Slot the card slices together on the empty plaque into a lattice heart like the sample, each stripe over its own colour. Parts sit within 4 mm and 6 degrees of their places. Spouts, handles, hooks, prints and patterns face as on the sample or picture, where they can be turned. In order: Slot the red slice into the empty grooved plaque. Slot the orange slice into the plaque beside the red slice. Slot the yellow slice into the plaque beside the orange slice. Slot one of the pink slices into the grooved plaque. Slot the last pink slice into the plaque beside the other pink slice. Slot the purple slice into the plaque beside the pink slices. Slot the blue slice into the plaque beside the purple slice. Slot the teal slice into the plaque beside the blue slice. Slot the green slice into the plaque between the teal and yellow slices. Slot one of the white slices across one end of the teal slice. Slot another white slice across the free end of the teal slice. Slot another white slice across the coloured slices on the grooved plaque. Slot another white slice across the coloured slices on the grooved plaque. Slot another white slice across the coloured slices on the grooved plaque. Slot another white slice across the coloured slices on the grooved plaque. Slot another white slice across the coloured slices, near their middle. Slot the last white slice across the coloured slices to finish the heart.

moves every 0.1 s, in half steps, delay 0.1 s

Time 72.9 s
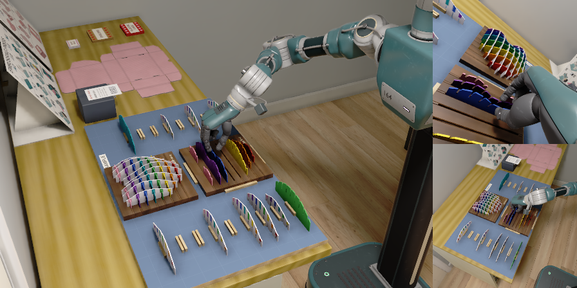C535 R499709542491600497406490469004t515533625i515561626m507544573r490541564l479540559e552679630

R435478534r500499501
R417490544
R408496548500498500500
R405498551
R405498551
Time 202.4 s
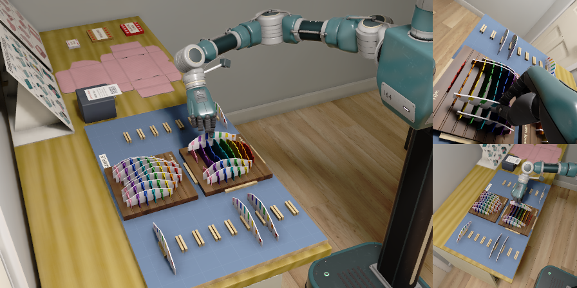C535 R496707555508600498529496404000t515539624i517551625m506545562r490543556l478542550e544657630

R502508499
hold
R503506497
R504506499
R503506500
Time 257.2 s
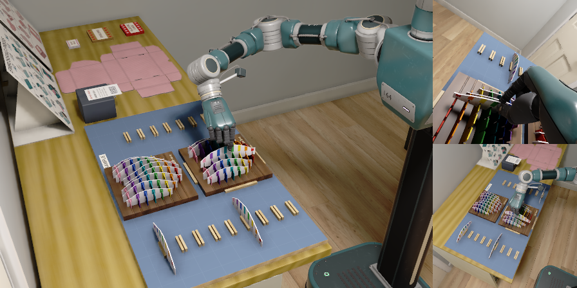C535 R509706538512599492532489406000t515541624i516552626m506545563r490543556l478542551e543661627

hold
hold
hold
hold
R503498497502500499500
R503500497502500496500
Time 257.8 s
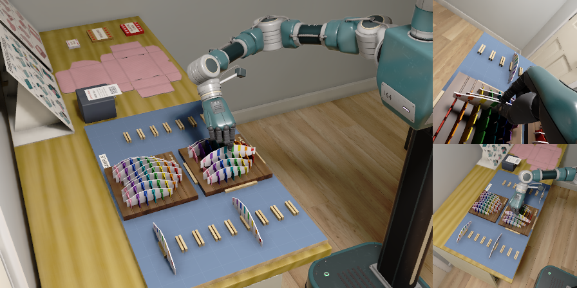C535 R509706538512599492532489406000t515541624i516552626m506545563r490543556l478542551e543661627

R502500499502500496500
R503502500502500496500
R503502500
R502504499
R502504499
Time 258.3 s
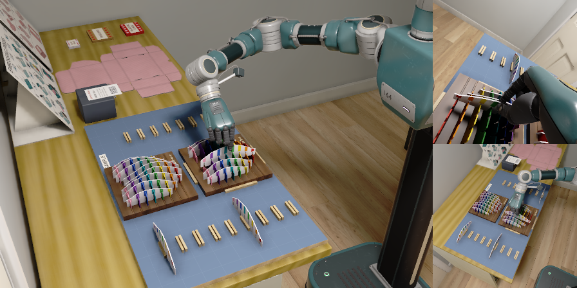C535 R509706538515599494532489406000t515541624i516552626m506545563r490543556l478542551e542661626

hold
R503504500
R502506499
R502506499
R503498500
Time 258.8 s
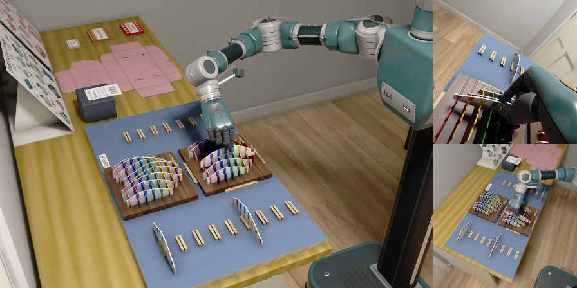C535 R509707538515599493532489406000t515541624i516552626m506545563r490543556l478542551e542661626

hold
hold
hold
hold
hold
R505498496501502502500
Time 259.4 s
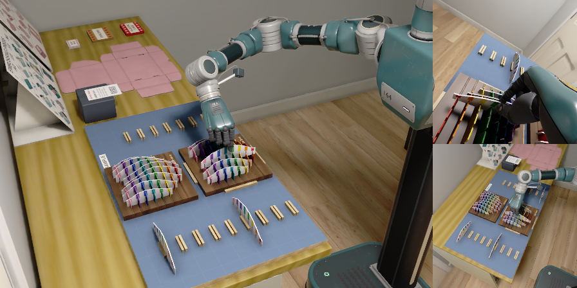C535 R509706538515599494532489406000t515541624i516552626m506545563r490543556l478542551e542661626

R505500496501506502500
R502500496
R500502497
R500502497
hold
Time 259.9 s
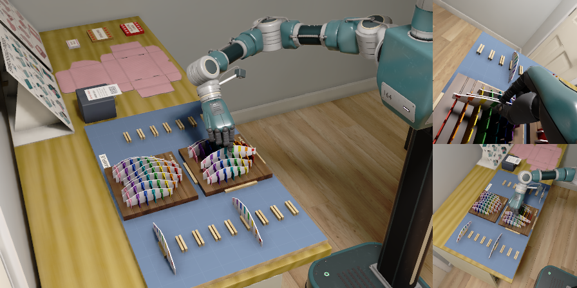C535 R509707537514599494530490405000t515541624i516552626m506545563r490543556l478542551e542661626

R503504500
R506504501
hold
R506502501
R504502499
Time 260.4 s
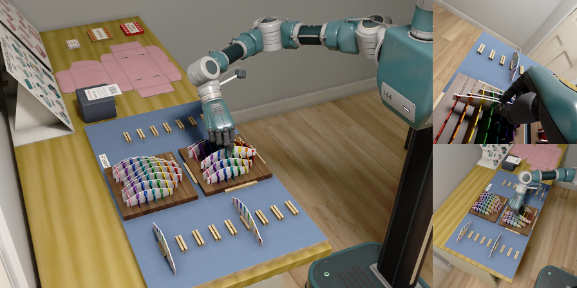C535 R510707538514599494530490405000t515541624i516552626m506545563r490543556l478542551e543661627

R502502499
R500500497
hold
hold
hold
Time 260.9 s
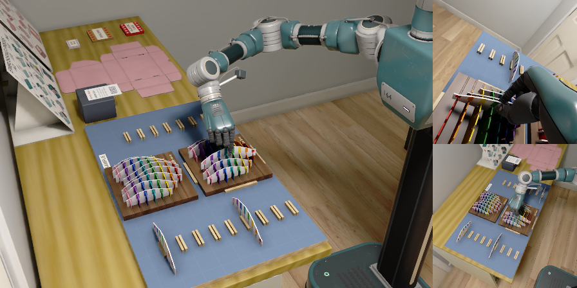C535 R509707537514599494530490405000t515541624i516552626m506545563r490543556l478542551e543662626

hold
hold
hold
R502500499
R499502498
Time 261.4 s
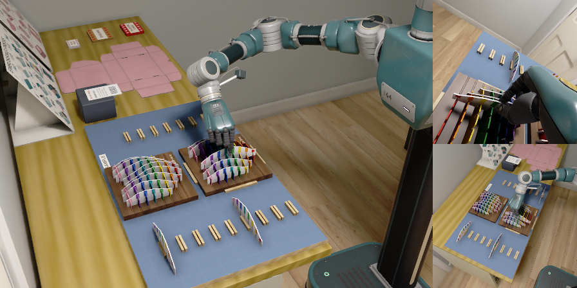C535 R509707537514599494530490405000t515541624i516552626m506545563r490543556l478542551e543662626

R499502498500498500500
R502502499
R504504499
R506504501
R506504501
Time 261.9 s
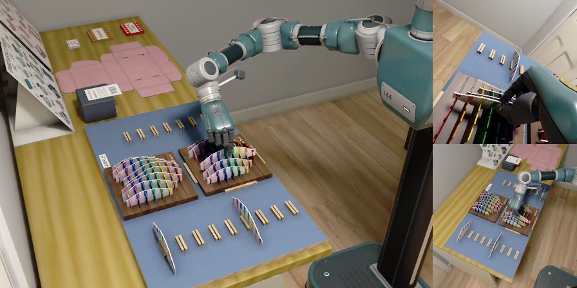C535 R509708537514599494531490405000t515541624i516552626m506545563r490543556l478542551e542662626

hold
R503504500
R502504499
hold
R502504499
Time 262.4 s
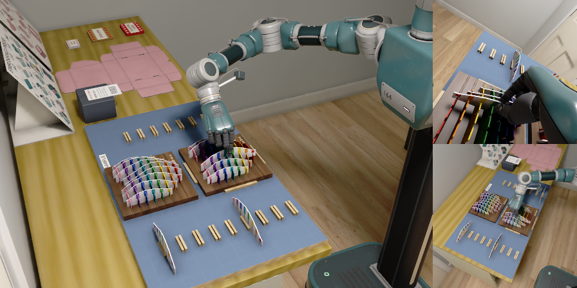C535 R509708537514599494531490405000t515541624i516552626m506545563r490543556l478542551e542662626

R502504499
hold
R504504499
R506506501
hold
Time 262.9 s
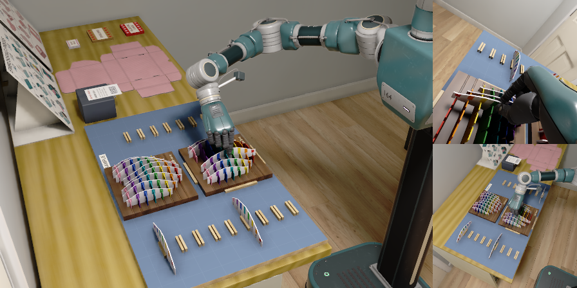C535 R509709537514599494531490405000t515541624i516552626m506545563r490543556l478542551e542662626

R506506501
R504508499
R502508499
R502500499
R504500499
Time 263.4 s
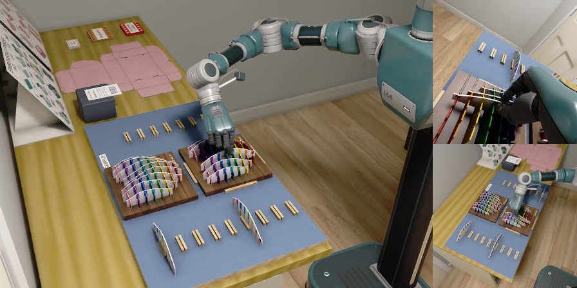C535 R509709538514599494531489405000t515541624i516552626m506545563r490543556l478542551e542662626

hold
hold
Rt501513496i502487496
hold
R503502500
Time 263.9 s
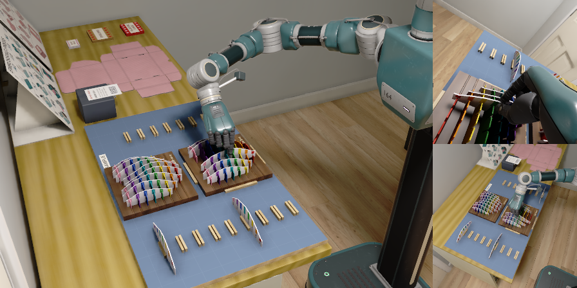C535 R510709538514599494531490405000t515541624i516553626m506545563r490543556l478542551e543662626

hold
R501502502502500499500
R500502503
R500504500
R500506500
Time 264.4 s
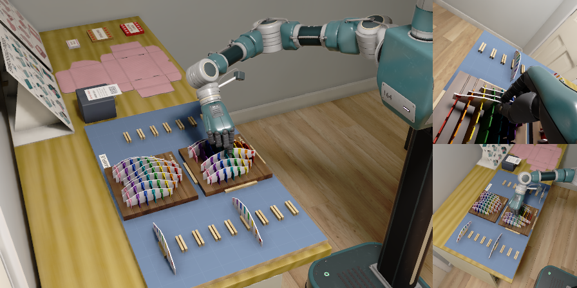C535 R509709538515599494531490405000t515542624i516553626m506545563r490543556l478542551e542662626

hold
hold
R506504501
hold
R507504502
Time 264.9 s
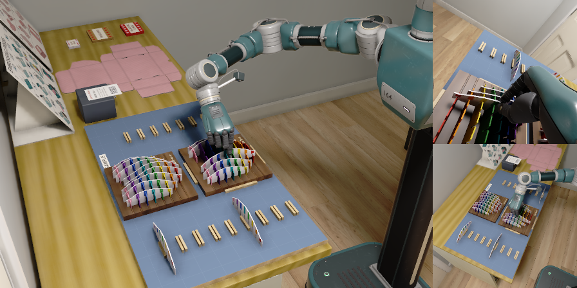C535 R509709538515599494530490405000t514542624i516553626m506545563r490543556l478542551e542663626

hold
R506504501
R503504500
hold
hold
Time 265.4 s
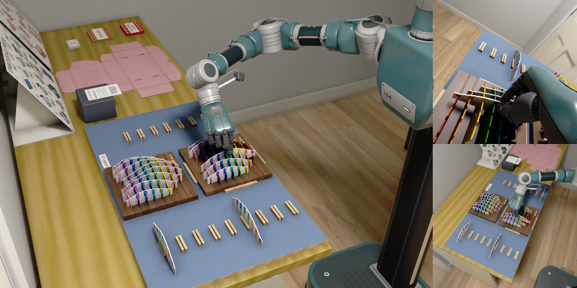C535 R509709538515599494530490405000t514542624i516553626m506545563r490543556l478542551e543663626

R504502499501502502500
R504500499500502503500t503514494i503484494
R503502497i503483493
R502504499i503483494
R500504497t503515494
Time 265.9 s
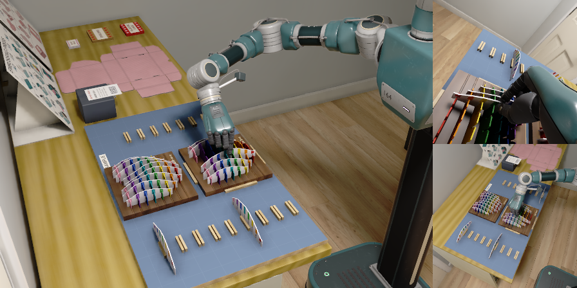C535 R509709538513599493530490405000t515541624i517552626m506545563r490543556l478542551e543663627

R502504499i502484494
R503506500
hold
R503506500
R506506501
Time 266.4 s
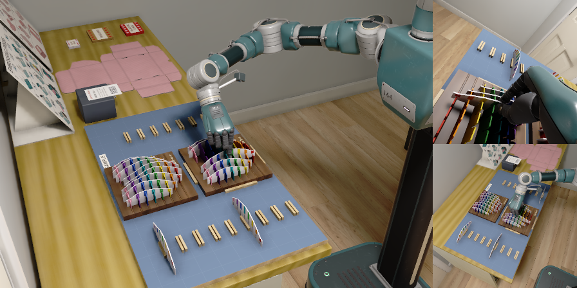C535 R509710538513599493530490405000t515541624i516552626m506545563r490543556l478542551e543663626

hold
hold
R503504500500500503500
R503502500
R502502499500500503500
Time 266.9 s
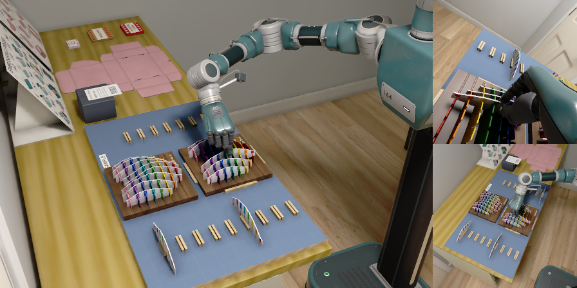C535 R509710538512599493530489405000t515541624i516552626m506545563r490543556l478542551e543663627

R499502498
R499504498
hold
R499506498
R502506499
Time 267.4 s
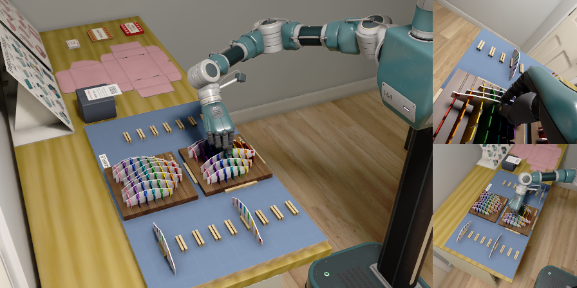C535 R509710537512599493530489405000t515541624i517552626m506545563r490543556l478542551e543663627

R503508500
R504508502
hold
hold
R503504500500502503500t503518493i503482493
R502502499t504524489i504476489
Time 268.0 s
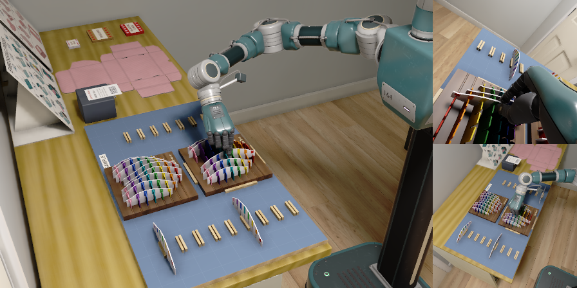C535 R509710537512599492530489405000t515541624i517552626m506545563r490543556l478542551e543663627

R499502498500502503500i504475488
R497504497i504475488
R497504497
R496504498
R496506498
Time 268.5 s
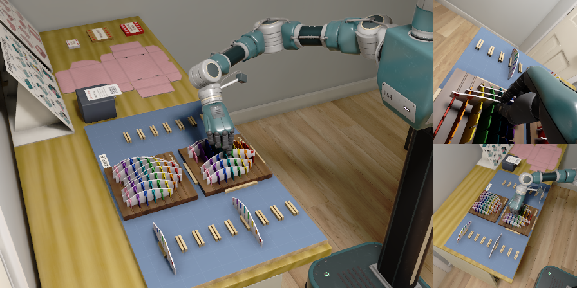C535 R509710537510599492529489405000t516541624i517552626m506545563r490543556l478542551e543663627

R496508498
hold
R499510498
R503512500
R505512503
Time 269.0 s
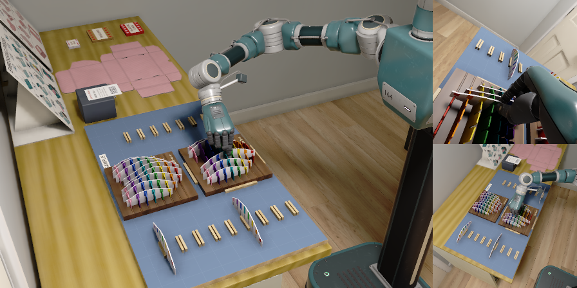C535 R508710537510599492529489405000t516541624i517552626m506545563r490543556l478542551e543663627

hold
R506512501
hold
hold
R504506502499500498500t504522490i504477490
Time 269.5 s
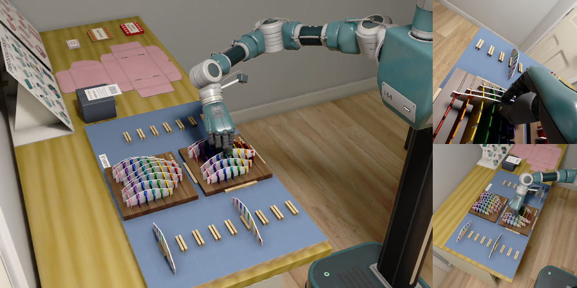C535 R509710537510599491528489405000t515542624i517552626m506545563r490543556l478542551e544663628

R504500502495500497500t504521491i504478491
R503498503491500495500t504520492i503479491
R504498505489500496500t504520492i503480492
Rt504520492i503481492
R504498502
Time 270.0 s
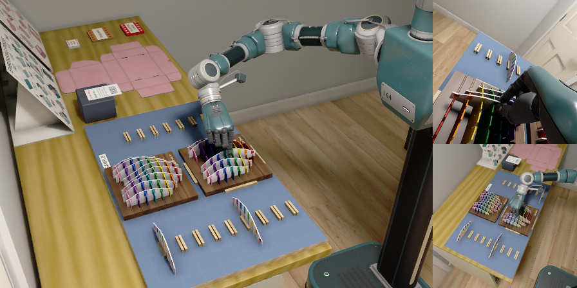C535 R509709538513598485528482406000t516541624i518552626m506545563r490543556l478542551e545664629

Rt504519492
hold
hold
R504498499500498503500t503518492i502481492
R506496498502496506500
R503496497501496507500
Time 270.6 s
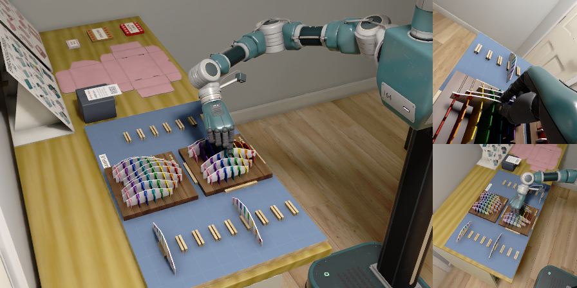C535 R509709538512598485529482406000t516542624i518552626m506545563r490543556l478542551e545664629

R502496496498498507500
R502498499497500505500
hold
Rt504518493
hold
